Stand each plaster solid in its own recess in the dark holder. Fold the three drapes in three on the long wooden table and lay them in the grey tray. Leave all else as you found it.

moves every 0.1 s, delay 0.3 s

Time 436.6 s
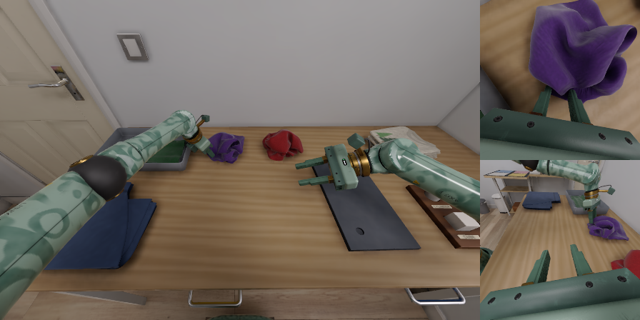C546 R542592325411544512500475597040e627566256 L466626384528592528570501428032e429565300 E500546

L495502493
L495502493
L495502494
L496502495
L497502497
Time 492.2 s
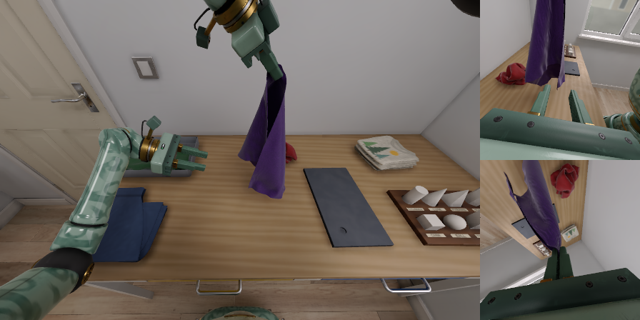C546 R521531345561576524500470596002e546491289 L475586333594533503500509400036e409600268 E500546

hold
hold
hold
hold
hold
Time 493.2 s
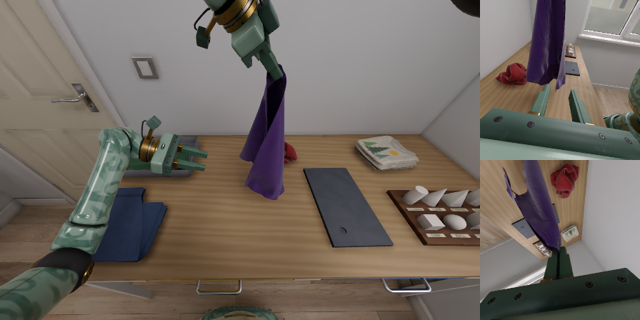C546 R521531345561576524500470596002e546491289 L475586333594533503500509400036e409600268 E500546

hold
hold
hold
hold
hold
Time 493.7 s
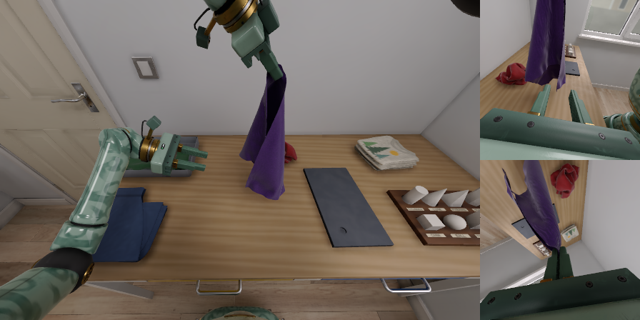C546 R521531345561576524500470596002e546491289 L475586333594533503500509400036e409600268 E500546

hold
hold
hold
hold
hold
hold
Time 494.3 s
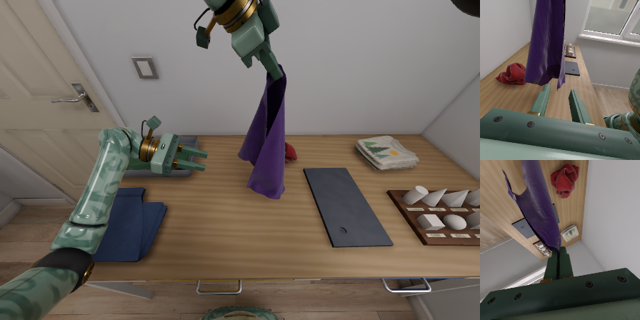C546 R521531345561576524500470596002e546491289 L475586333594533503500509400036e409600268 E500546

hold
hold
hold
hold
hold
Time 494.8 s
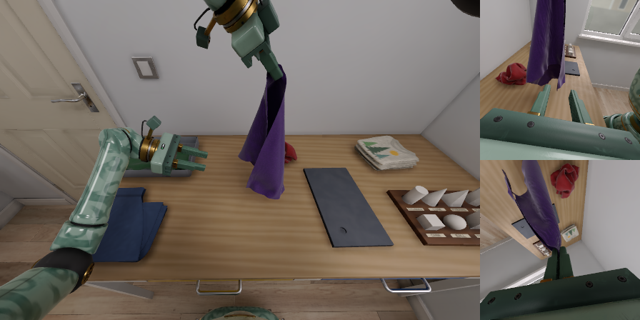C546 R521531345561576524500470596002e546491289 L475586333594533503500509400036e409600268 E500546

hold
R498503500500500501500 L497502500
R495508500500500502500 L493505501500500501500
R492513499500499503500 L488508502
R490516499500499503500 L485510502500500501500
R488519499500499505500 L484512502500500502500
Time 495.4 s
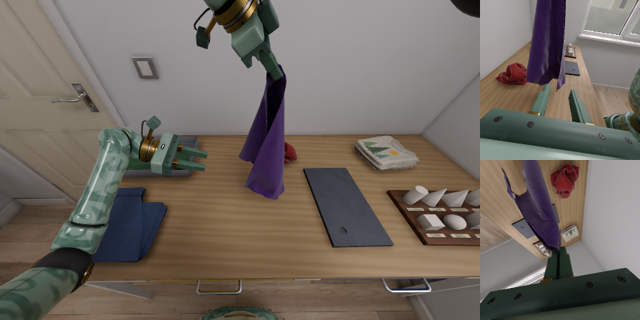C546 R520532345560577524500470596002e546492290 L474587333594533503500509400036e409600268 E500546

R487522499500498505500 L484512503
R487523500500498505500 L484512503500500502500
R486522500500498506500 L484511503
R484521499500498506500 L484512503501500502500
R482519499500498505500 L484512502
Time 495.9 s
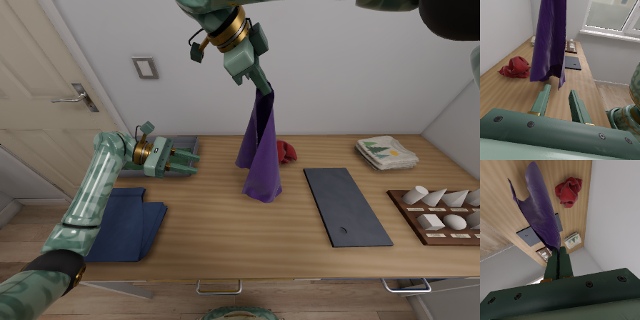C546 R515542345554581525500470596002e546497293 L467592335593536503500509400036e405599266 E500546

R480518499500498505500 L484512502500500502500e498500498
R479517499500498506500 L484512503
R480516499500498506500 L486512504500499502500
R480516499500499505500 L488513504
R478515499500499505500 L489514503500500502500
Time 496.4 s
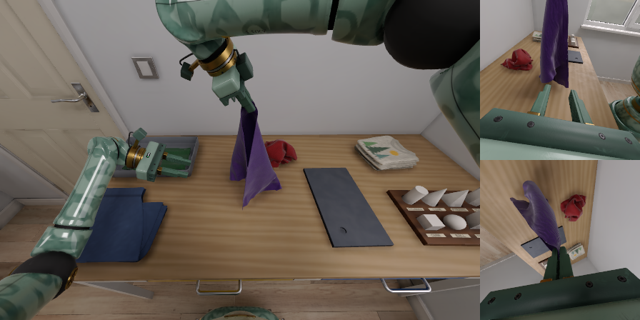C546 R505553345545585526500470596002e544503296 L458599336592538503499510400036e403598265 E500546

R477514500500498506500 L489515504
R477512500500498506500 L491515504500500502500
R476509499500498506500 L493516504499500502500
R475505499501498505500 L494517504498500502500
R474503499501498505500 L494518504498499502500
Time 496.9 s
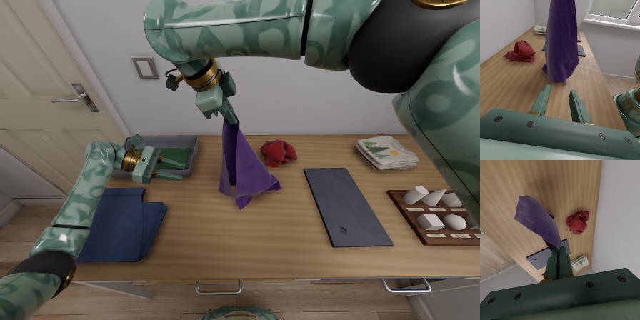C546 R494561345536589527500471596002e538510298 L452607339591541503499510400036e403597265 E500546

R473502499500498505500 L495518505499499502500
R473503499500498506500 L496518505499500502500
R475502500500499505500 L498516504499500502500
R478502500500499504500 L499514503499500501500
R483501499501499504500 L499510503499500501500
